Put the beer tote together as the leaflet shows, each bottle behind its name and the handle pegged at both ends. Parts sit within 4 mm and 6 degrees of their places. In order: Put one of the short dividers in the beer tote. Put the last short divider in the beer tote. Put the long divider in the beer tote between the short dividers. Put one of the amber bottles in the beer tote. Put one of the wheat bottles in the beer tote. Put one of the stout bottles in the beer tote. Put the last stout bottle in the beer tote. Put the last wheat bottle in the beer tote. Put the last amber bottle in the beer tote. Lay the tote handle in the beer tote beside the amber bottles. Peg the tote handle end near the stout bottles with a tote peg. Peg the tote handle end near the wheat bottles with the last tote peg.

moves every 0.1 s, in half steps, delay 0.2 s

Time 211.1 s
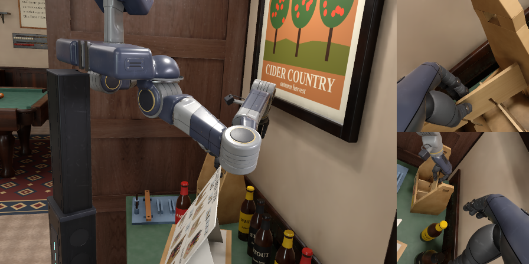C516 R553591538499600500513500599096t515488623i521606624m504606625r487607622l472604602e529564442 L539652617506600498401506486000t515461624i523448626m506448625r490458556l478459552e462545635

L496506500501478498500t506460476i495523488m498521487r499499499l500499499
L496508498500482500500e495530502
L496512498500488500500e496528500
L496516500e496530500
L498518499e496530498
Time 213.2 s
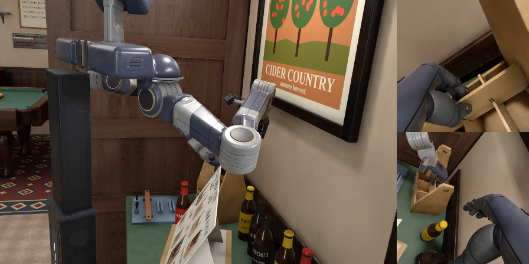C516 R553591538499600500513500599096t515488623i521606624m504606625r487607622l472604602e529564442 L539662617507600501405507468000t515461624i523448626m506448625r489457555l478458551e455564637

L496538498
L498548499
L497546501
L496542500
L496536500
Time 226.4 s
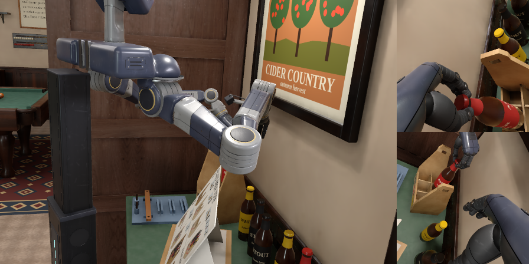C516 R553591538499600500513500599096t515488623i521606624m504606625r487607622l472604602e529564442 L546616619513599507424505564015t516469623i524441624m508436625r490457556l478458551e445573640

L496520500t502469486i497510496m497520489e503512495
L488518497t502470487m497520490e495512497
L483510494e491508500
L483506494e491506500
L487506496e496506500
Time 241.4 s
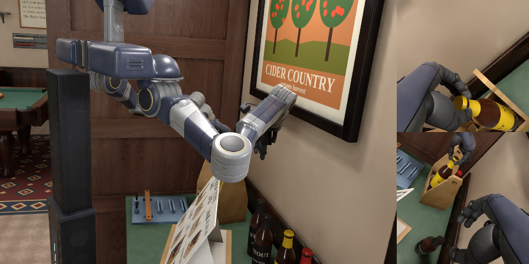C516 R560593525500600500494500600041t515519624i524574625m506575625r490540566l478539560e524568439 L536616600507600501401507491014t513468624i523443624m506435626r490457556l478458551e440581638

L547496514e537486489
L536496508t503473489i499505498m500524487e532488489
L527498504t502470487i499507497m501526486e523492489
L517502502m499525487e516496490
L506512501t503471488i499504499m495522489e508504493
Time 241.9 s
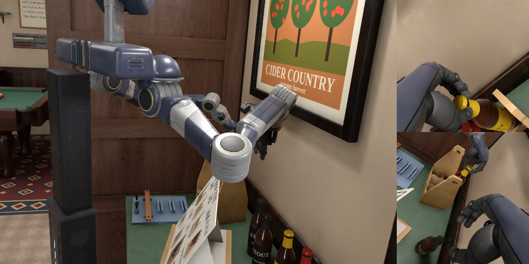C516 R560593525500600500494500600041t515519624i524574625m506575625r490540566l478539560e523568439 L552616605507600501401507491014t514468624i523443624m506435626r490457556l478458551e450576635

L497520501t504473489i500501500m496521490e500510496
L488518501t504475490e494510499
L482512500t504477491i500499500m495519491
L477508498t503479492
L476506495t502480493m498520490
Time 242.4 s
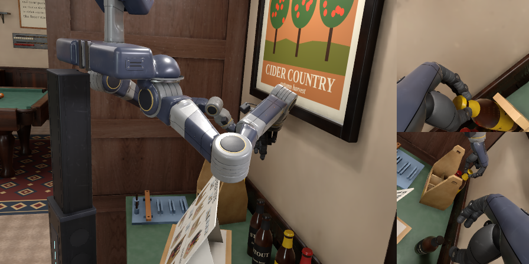C516 R560593525500600500494500600041t515519624i524574625m506575625r490540566l478539560e523568439 L554621606507600501401507491012t513467624i523445623m509435626r490457556l478458551e451578633

L479508497t501479493m499522489
L487512498t501477491i499503499m498523488
L499514502t501476491m497522489
L506512505i500502500
L505506503t499476490i500502500m502523488
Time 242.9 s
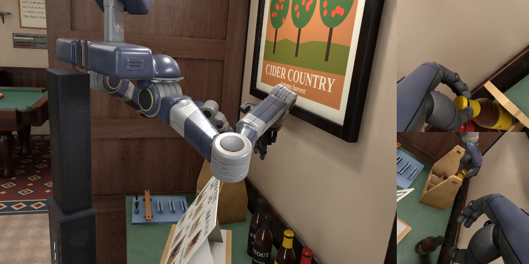C516 R559593525500600500494500600041t515519624i524574625m506575625r490540566l478539560e523568439 L550625605508600501401508491013t515468624i523443623m508435626r490457556l478458551e447581634

Lm497522489
Lt498478491i500501499m498520490
L496494500t496481493i500499500
Lt497482493i500498500m498519491
Lt497483494m500521490
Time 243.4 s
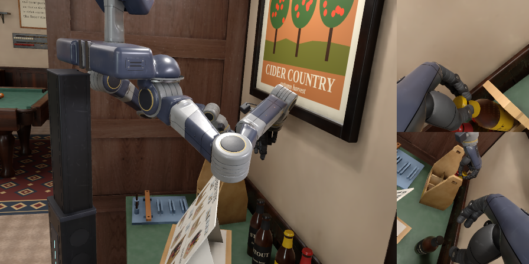C516 R560593525500600500494500600041t515519624i524574625m506575625r490540566l478539560e523568439 L552627605508600501401508491011t516466624i523445624m508435626r490457556l478458551e448582633

Lm500521489
hold
L489502495i499505498m498519490
L481512489
L482526491t499479492i499505498m497520490
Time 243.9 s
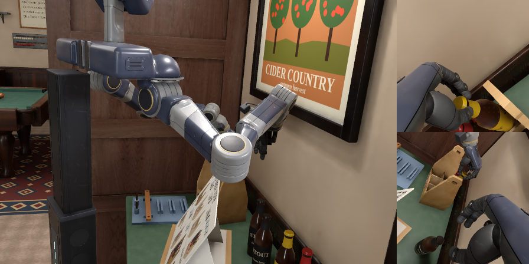C516 R560593525500600500494500600041t515519624i524574625m506575625r490540566l478539560e523568439 L552627605508600501401508491013t515467624i523443624m508436626r490457556l478458551e448582633

L489536495
L494542499e500512491
L496538500t501477491m498521489e502508492
L496528500e501508494
L496518500
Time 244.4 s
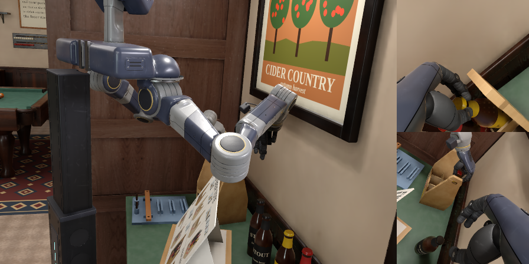C516 R560593525500600500494500600041t515519624i524574625m506575625r490540566l478539560e523568439 L549636604508600501401508491012t513468624i522446622m507436626r490457556l478458551e446586631

L499506497t502476491i500501500m494519491
L504504495
L510504494
L513504495t504477492m495520490
L509504495
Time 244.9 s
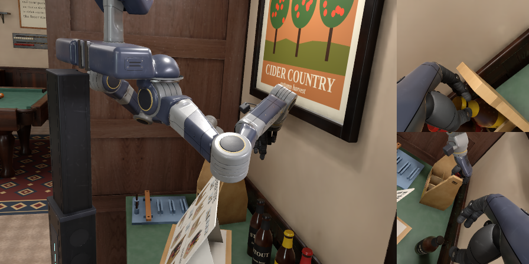C516 R559593524500600500494500600041t515519624i524574625m506575625r490540566l478539560e523568439 L550640603508600501401508491011t512468624i522446622m510436625r490457556l478458551e447588630

hold
Li500503499m501521490
Lt502486494m502507499
L496502503t501492497i499504499m500501502
L496502503t500496498i499501499m500497502r500500501l500500501
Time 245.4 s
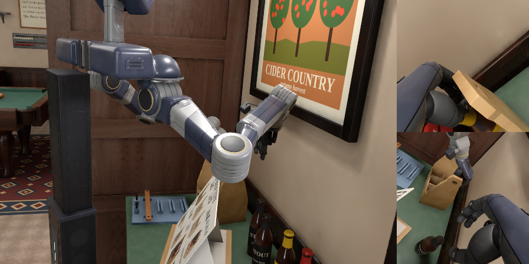C516 R560593525500600500494500600041t515519624i524574625m506575625r490540566l478539560e524568439 L553641602508600501401508491000t516454620i523445623m505450619r490457556l478458551e449587628

Lt499508502i500494501m500490503r500503503
Lt498520504i501488502m501482504r500503506l501502505
Lt498523504i501487502m501483503r500501505l501503507
Lt497521503r500500504
Lt498514501r500500502l500501504
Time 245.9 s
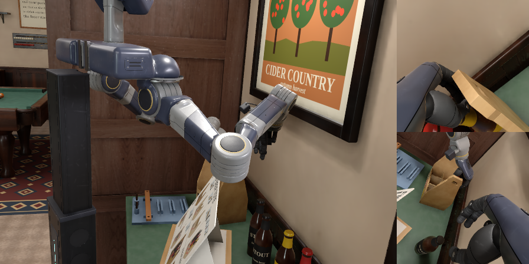C516 R560593524500600500494500600041t515519624i524574625m506575625r490540566l478539560e524568439 L553641602508600501401508491005t517460622i523439624m506441624r490460559l478459553e449587628

Lt499504500r500500502
Lt500498500r500500502
Lt500496500r500500502
Lr500500502
Lt500498500
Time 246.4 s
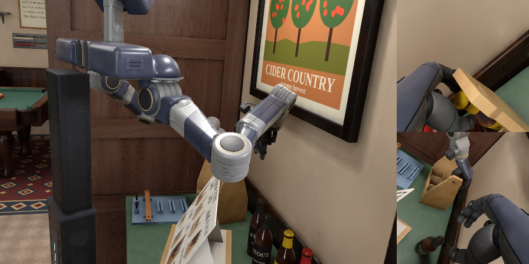C516 R559593525500600500494500600041t515519624i524574625m506575625r490540566l478539560e524568439 L553642602508600501401508491034t515480624i524430625m507430625r490460564l478461559e449587628

hold
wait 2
Re504484497
Re502460487
Re502442483
R496498500500498500500e502434483
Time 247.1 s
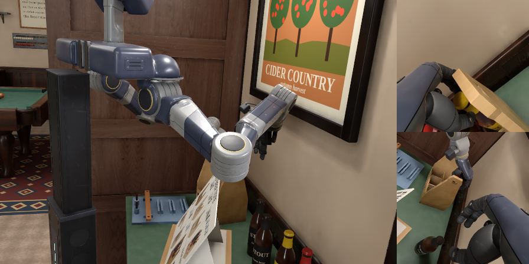C516 R560593525500600500494500600041t515519624i524574625m506575625r490540566l478539560e524566438 L553641602508600501401508491031t515476625i524430625m507430625r490460566l478461559e449587628

Re502432487
R497498501e500434491
Re500446496
hold
hold
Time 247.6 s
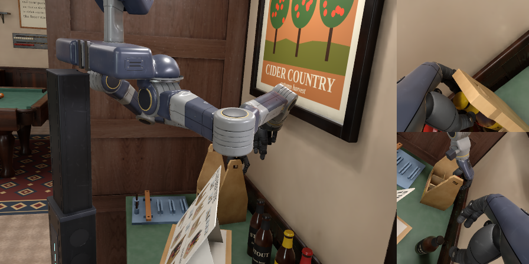C516 R560593525500600500494500600041t515519624i524574625m506575625r490540566l478539560e523549434 L553641602508600501401508491031t515476625i524430625m507430625r490460566l478461559e449587628

hold
R498528508 L496472500
R499558515501498498500e511528510 L496446500
R503576521503494499500e516538517 L494436504
R507586523504494500500e516552521 L483438512499498502500
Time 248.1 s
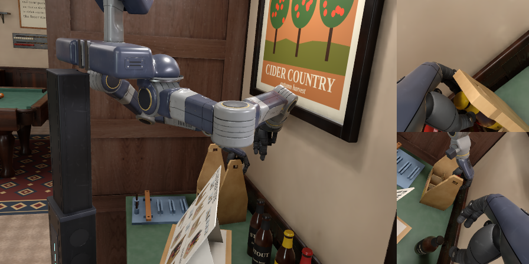C516 R560595525500600500494500600041t515519624i524574625m506575625r490540566l478539560e523547434 L553639602508600501401508491031t515476625i524430625m507430625r490460566l478461559e449587629

R500588522502496501500e514554522 L460442527499492502500
R495584520502496501500e510548520 L437450543499488502500
R507572521503492499500 L420454555499486502500e434494535
R524558520505488498500 L412460558499484502500e429496532
R527546517507488499500 L410462557498482504500e425498526
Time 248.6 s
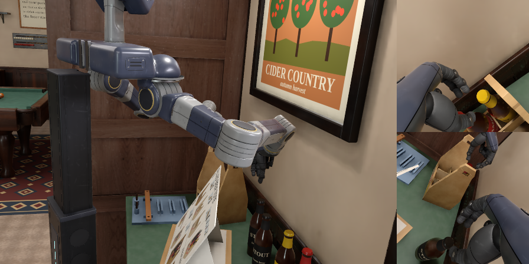C516 R561619531499600503489497599041t515519624i524574625m506575625r490540566l478539560e527560439 L545624608507600501401507485031t515476625i524430625m507430625r490460566l478461559e443582635

R523538513504492500500 L410464554498484504500e423496521
R513522506 L409462551498484504500e423494516
R502506501500498500500 L408462549500484504500e423494512
L408460549501486503500e423490507
L409460551499486502500e422488505
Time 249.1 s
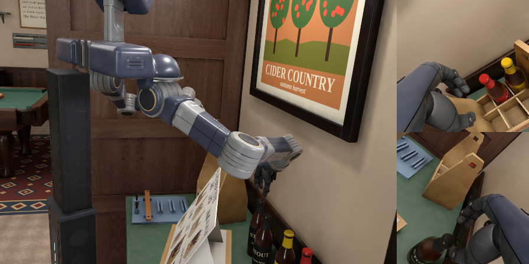C516 R567631535498600506481494598041t515519624i524574625m506575625r490540566l478539560e530569446 L521613623505600501405505470031t515476625i524430625m507430625r490460566l478461559e421582642

L410462554498486504500
L410464554498486504500
L410462552498484504500
L410462552498484504500e426482487
L410462552498484504500e428480483
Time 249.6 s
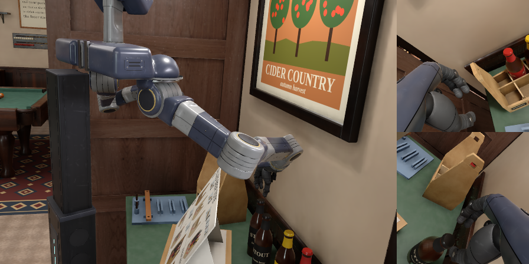C516 R567631535498600506480493598041t515519624i524574625m506575625r490540566l478539560e531569447 L499603635504600501409504459031t515476625i524430625m507430625r490460566l478461559e399580642

L410462552499484502500e435482478
L411462550499486502500e439486475
L415464548501488503500e445484476
R498498499 L433472539499492502500e457486479
L452480526499496502500
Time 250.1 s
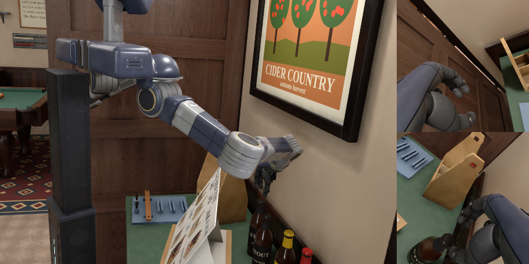C516 R567631535498600506480494598041t515519624i524574625m506575625r490540566l478539560e531569447 L472592651502600500417501444031t515476625i524430625m507430625r490460566l478461559e379576636

L473488514
hold
hold
hold
hold
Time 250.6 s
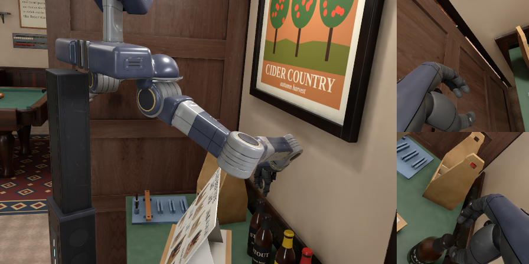C516 R567631535498600506480494598041t515519624i524574625m506575625r490540566l478539560e531569447 L461588658500600500419500441031t515476625i524430625m507430625r490460566l478461559e372574632

hold
R498516499
R498534499
R498540499
R498538499501502498500
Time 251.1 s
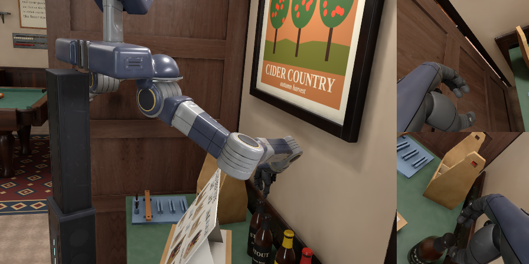C516 R567633535498600506480494598041t515519624i524574625m506575625r490540566l478539560e531570447 L461588658500600500419500441031t515476625i524430625m507430625r490460566l478461559e372574632

R497536501
R497530501
R497518501
hold
hold
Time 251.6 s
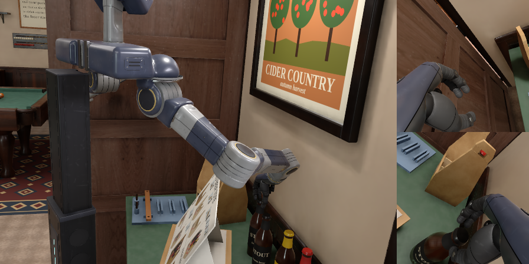C516 R567643536499600506481493598041t515519624i524574625m506575625r490540566l478539560e529576449 L461588658500600500419500441031t515476625i524430625m507430625r490460566l478461559e372574632

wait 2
Rt500505500i500496500m500496500
Rt500513500i500488500m500489500
Ri500488500m500489500
Rt500507500i500495500m500492500
Rt501507497i499498498m500499498r500500499l500500499
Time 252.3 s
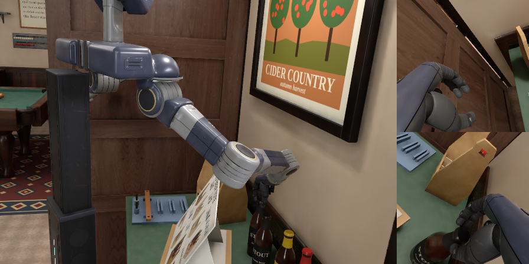C516 R567643536499600506481493598032t515524624i524570626m506571625r490540566l478539560e529576449 L461588658500600500419500441031t515476625i524430625m507430625r490460566l478461559e372574632

Rt503524490i498491496m500493495r500500497l501500497
Rt505538481i498483493m499485492
Rt505537482i498481493m499483492r500500497l501501497
Rt504537481i497478491m499480491r500500497l501500497
Ri496477492m500479491r500500497l500500498
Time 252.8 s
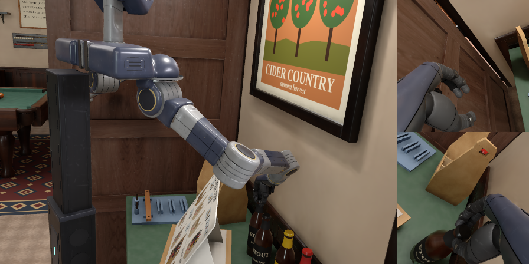C516 R567644536499600506481494598017t516533623i524564625m505566624r490540563l479539557e529576449 L462588658500600500419500441031t515476625i524430625m507430625r490460566l478461559e372574632

Rr500500497l500500498
Rr500500497l500500498
hold
Rt504538480r500501498l500501498
hold
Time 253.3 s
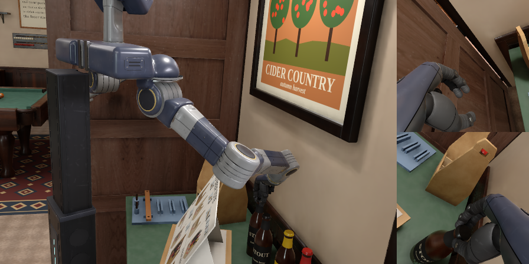C516 R567644536499600506481493598016t516532623i523563625m505564624r491540559l479540553e529576449 L461588658500600500419500441031t515476625i524430625m507430625r490460566l478461559e372574632

R499496497
R499494497i497479491r499501499l500501499
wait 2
R498490499r500501499
R496484500e507488499
R496478500e506484496
R497474501e505486498
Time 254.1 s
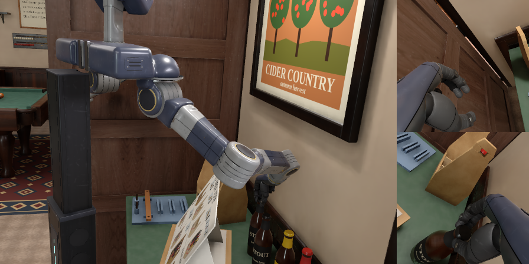C516 R567643536499600506481493598016t516532623i523563625m505564624r490541557l478541551e529576449 L462588658500600500419500441031t515476625i524430625m507430625r490460566l478461559e372574632

R493468510502502501500e505486498
R482470524502506501500t503538480r500501499e508488502
R465476550500516500500e513486506
R451480570500522500500e522478515
R435478580500526500500
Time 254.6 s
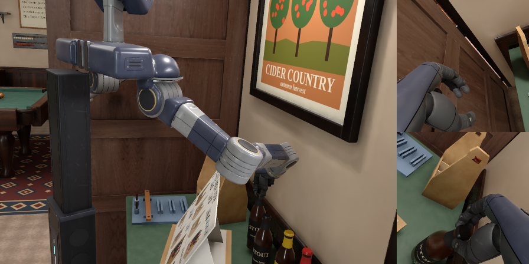C516 R565637539499600507483493598016t515532623i523563625m505564624r490542556l478541551e530573448 L462588658500600500419500441031t515476625i524430625m507430625r490460566l478461559e372574632

R425478577500530500500
R416474564500530500500e517496524
R409470550502530501500e501530521
R403464535503530499500e490552520
R403458526501530498500e486564529
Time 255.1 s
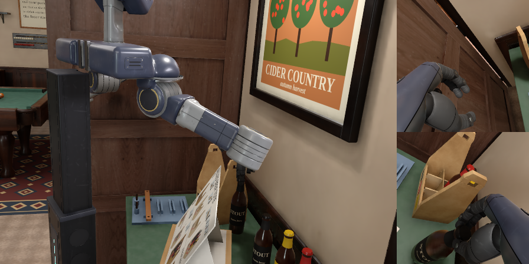C516 R548633558500600506507494600016t515532623i523563625m505564624r490543556l478541551e536567454 L462588658500600500419500441031t515476625i524430625m507430625r490460566l478461559e372574632

R409458532500532500500e492570554
R417458547502532501500e503566586
R436466569500532500500e514554622
R453472588500530500500t503538481e517536648
R465480601500528500500e510520654
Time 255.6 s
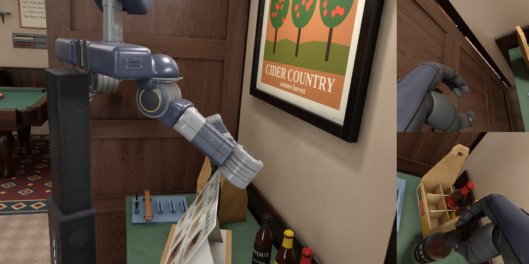C516 R523623569502600507536493593016t515532623i523563625m505564624r490543556l478541551e534584466 L461588657500600500419500441031t515476625i524430625m507430625r490460566l478461559e372574632

R471484601501526498500e499504650
R469484601501526498500e489492643
R467484600501526498500e478482638
R465484596500528500500e466478630
R462484588502530501500e458474620
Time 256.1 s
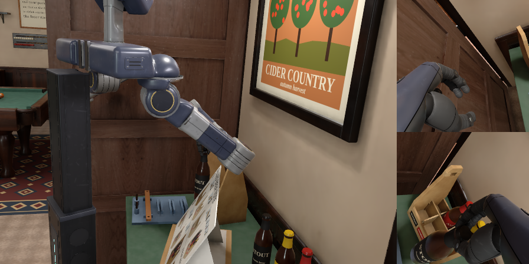C516 R514618596504600505559494580016t514532623i523563625m505564624r490543556l478541551e535589506 L462588658500600500419500441031t515476625i524430625m507430625r490460566l478461559e372574632

R465486572503530499500e454474600
R473488556501526498500e456476577
R483490534501516498500e469480550
R496492518503508499500e485488526
R504494506503504499500
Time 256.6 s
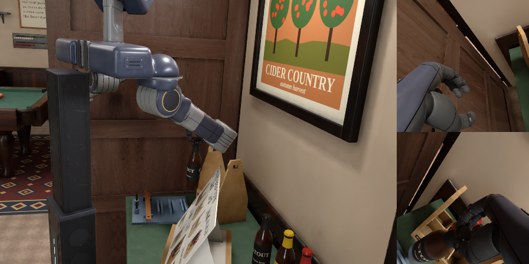C516 R505616619505600503579494561016t514532623i523563625m505564624r490543556l478541551e524582536 L461588658500600500419500441031t515476625i524430625m507430625r490460566l478461559e372574632

R504494500
R501494498500500500500
hold
hold
hold
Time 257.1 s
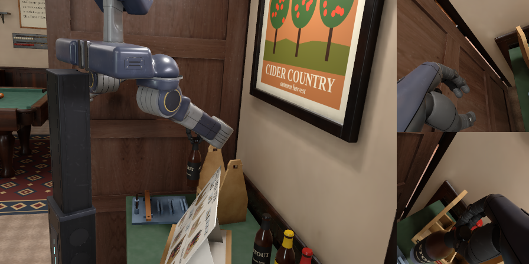C516 R505615622506600504582493558016t514532623i523563625m505564624r490543556l478541551e522581539 L461588658500600500419500441031t515476625i524430625m507430625r490460566l478461559e372574632

hold
hold
R501496494
R501496494
R501496494
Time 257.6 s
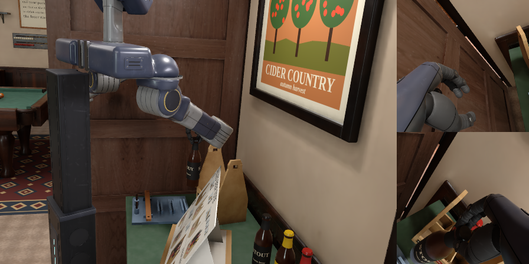C516 R505615622506600504581493558016t514532623i523563625m505564624r490543556l478541551e522581539 L461588658500600500419500441031t515476625i524430625m507430625r490460566l478461559e372574632

hold
hold
R505494498
R511496501
R521496503
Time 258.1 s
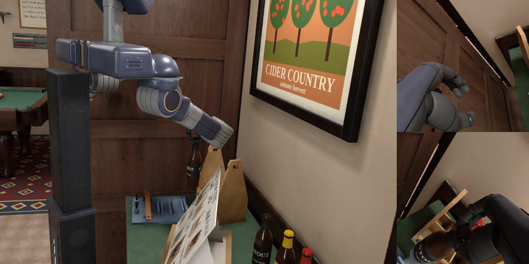C516 R505616622506600504581493558016t514532623i523563625m505564624r490543556l478541551e522581539 L461588658500600500419500441031t515476625i524430625m507430625r490460566l478461559e372574632

R530494508
R540494513
R550496515
R562496519e512484497
R569494522501500498500e513480500
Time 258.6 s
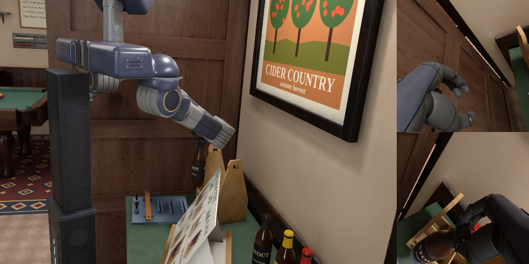C516 R512616625506600503581493558016t514532623i523563625m505564624r490543556l478541551e524580538 L461588658500600500419500441031t515476625i524430625m507430625r490460566l478461559e372574632

R573494524e510482503
R569496522e506484505
R562494523e505480509
R552494521
R538496518
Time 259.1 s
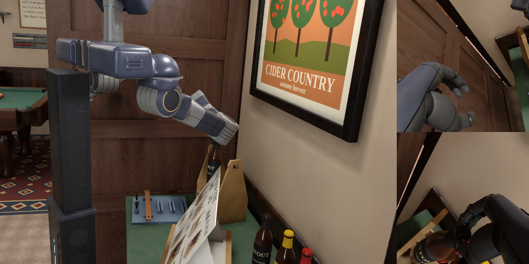C516 R529616631506600503581493558016t514532623i523563625m505564624r490543556l478541551e526576538 L461588658500600500419500441031t515476625i524430625m507430625r490460566l478461559e372574632

R528496516
R519500511
R511506505
R504514497
R499520493
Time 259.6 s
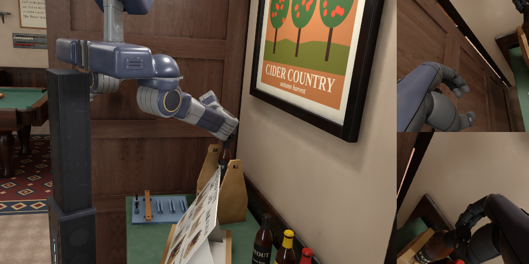C516 R542617637506600503581493558016t514532623i522563625m505564624r490543556l478541551e526573541 L461588658500600500419500441031t515476625i524430625m507430625r490460566l478461559e372574632

R492516489
R486510487
R487506489
R491506491
R495510493
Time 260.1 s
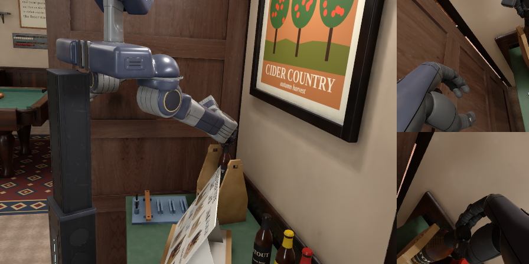C516 R541622637506600503581493558016t514532623i522563625m505564624r490543556l478541551e525576540 L461588658500600500419500441031t515476625i524430625m507430625r490460566l478461559e372574632

R501514494
R504512497
R503508499
R501502498
hold
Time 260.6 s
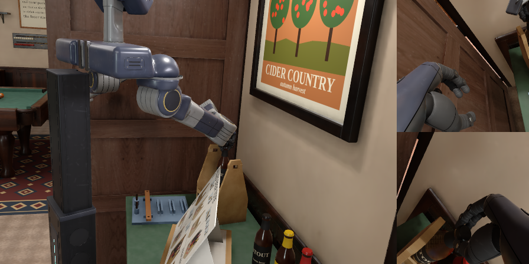C516 R540626636506600503581493558016t514532623i522563625m505564624r490543556l478541551e524578539 L461588658500600500419500441031t515476625i524430625m507430625r490460566l478461559e372574632

hold
hold
hold
hold
hold
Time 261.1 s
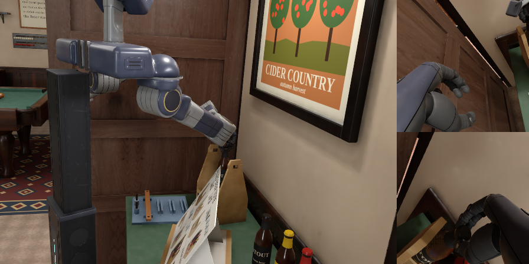C516 R541627636506600504581493558016t514532623i522563625m505564624r490543556l478541551e524578539 L461588658500600500419500441031t515476625i524430625m507430625r490460566l478461559e372574632

hold
R492502485t503537482i498479491m500480490
R485514475e507510486
R490532480e501512489
R496540489e491514500
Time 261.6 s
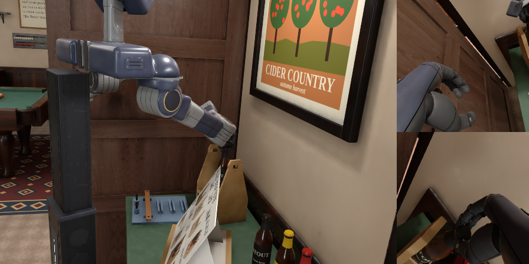C516 R540628635506600504581493558016t514532623i523562625m505564624r490543556l478541551e524579538 L461588658500600500419500441031t515476625i524430625m507430625r490460566l478461559e372574632

R497542496e487512505
R497536496t505537481i496482492e488510506
R497526496e491506505
R498514495
R500504500t506538481i498481492m501480490
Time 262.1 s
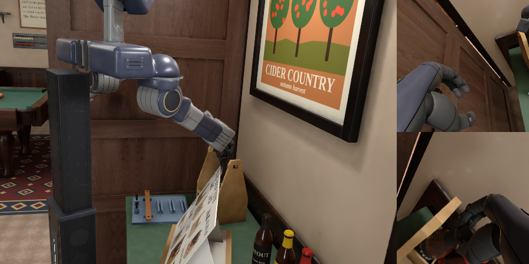C516 R539639634507600504581492558016t512532623i524561624m504564624r490543556l478541551e523583537 L461588658500600500419500441031t515476625i524430625m507430625r490460566l478461559e372574632

R504500506
R506498512
R507498512
R504498506
Rt507536482i495483493m499480490
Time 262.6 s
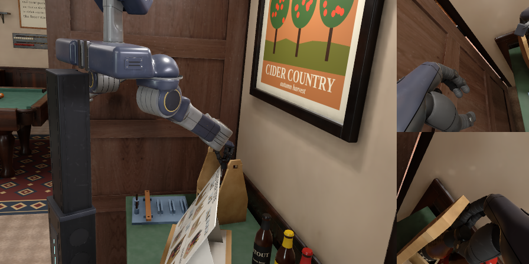C516 R540641635507600504581492558016t512532623i526560624m506564624r490543556l478541551e521582539 L461588658500600500419500441031t515476625i524430625m507430625r490460566l478461559e372574632

hold
hold
R502500496t505528489i496487495m499485494
Rt501510497i499495498m499495498
R499500497t500499500i501500500m500501500
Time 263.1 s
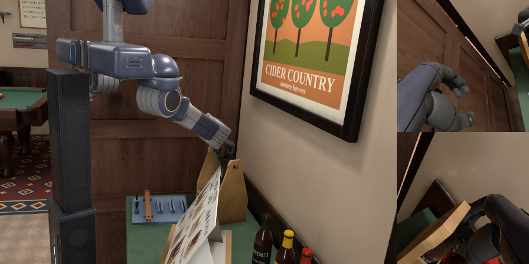C516 R540641637506600503581493558016t513532623i525561624m507564624r490543556l478541551e520582540 L461588658500600500419500441031t515476625i524430625m507430625r490460566l478461559e372574632

Rt500498500i501502500m500502500
Rt500497500i500503500m500503500
Rt500497500i500504500m500504500
Rt501494500i499506500m500505500r500498504l500500503
Rt502495501m500502501r500499503l500499503
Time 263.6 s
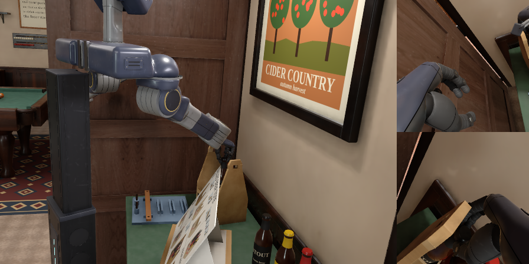C516 R540641637506600503581493558023t512528624i526564625m507568624r490543556l478541551e520582540 L461588658500600500419500441031t515476625i524430625m507430625r490460566l478461559e372574632

Rt503497501i499503501m500500501r500498507l501498506
Rr500499504
Rt501501500i499501500l500500503
Rr500500502l500500502
Rr500500502l500500502
